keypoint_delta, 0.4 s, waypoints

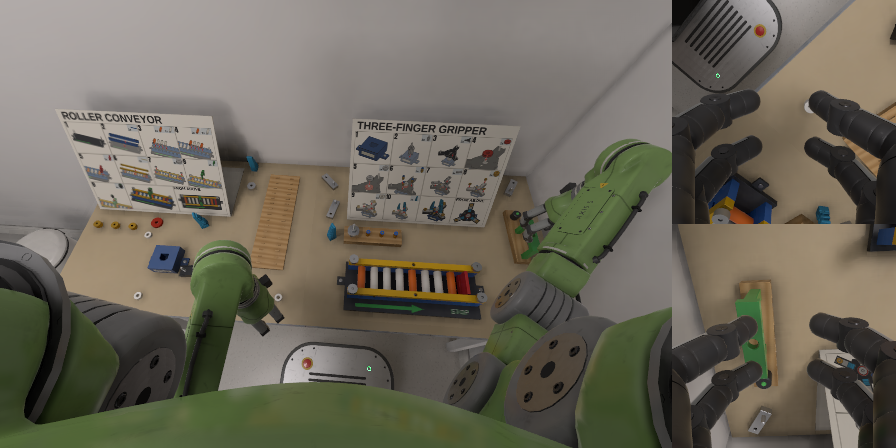R 497 640 316, -1 100 0, -100 -1 9, 34, tips 18 -25 147, 18 25 147, -18 25 147, -18 -24 146. L -165 652 134, -1 100 0, -66 -1 75, 31, tips 18 24 146, 18 -24 146, -18 -23 146, -18 23 146. Base. Camera 793, 0 88 47, 100 0 0

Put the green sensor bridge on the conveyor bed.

R498499499501499500501499500i500500500m500500500r500500500 L498500499501500500501500500t500500500i500500500m500500500r500500500 B534458499
